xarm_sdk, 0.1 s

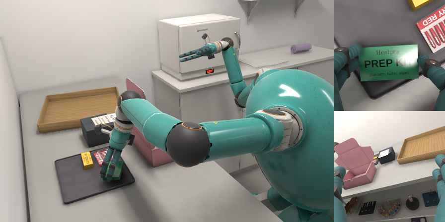R 447 -387 224, 67 74 -7, 68 -65 -35, 126, tips 0 -75 146, 12 74 147, -12 74 147. L 582 296 37, 34 9 -94, 11 -99 -6, 82, tips 0 50 145, 12 -47 147, -12 -52 147. Base. Camera 177 1036 598, 25 -87 -42, -97 -25 -5
right.set_servo_cartesian([447.5, -386.9, 224.4, -101.1, -68.9, -31.8])
right.set_gripper_position(850)
right.move_thumb(0.0, -74.9, 145.6)
right.move_index(11.5, 73.6, 146.7)
right.move_middle(-11.5, 73.6, 146.7)
left.set_servo_cartesian([582.2, 295.7, 36.7, -176.3, -20.3, 5.1])
left.set_gripper_position(553)
left.move_thumb(0.0, 50.0, 145.5)
left.move_index(11.5, -46.7, 146.7)
left.move_middle(-11.5, -51.5, 146.5)
base.move(0.0, 0.0, 0.0)

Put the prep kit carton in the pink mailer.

right.set_servo_cartesian([447.1, -387.0, 224.0, -101.2, -68.9, -31.7])
left.set_servo_cartesian([569.8, 298.1, 75.4, -177.0, -21.0, 6.3])
left.set_gripper_position(451)
left.move_thumb(0.0, 43.1, 145.6)
left.move_index(11.5, -45.5, 146.8)
left.move_middle(-11.5, -42.1, 146.6)
